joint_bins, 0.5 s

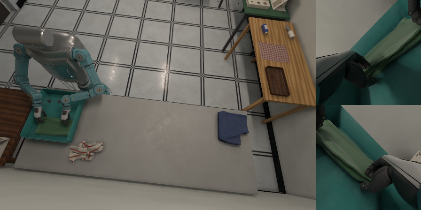R joints 42 27 -56 106 3 -76 60, 542 -118 830, 19 0 -98, 98 0 19, 29, tips 15 26 124, 21 70 125, 4 69 125. L joints 44 27 -62 106 -1 -75 65, 540 101 828, 24 0 -97, -97 0 -24, 29, tips 15 -26 124, 21 -70 125, 4 -70 125. Torso joints 290. Base. Camera 855 879 2195, -39 2 -92, -10 99 6

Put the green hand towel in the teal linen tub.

128 128 129 131 135 122 125 116 129 123 128 128 132 128 128 133 128 129 128 130 131 138 121 124 134 129 134 128 128 120 128 128 121 127 128 128 128 128
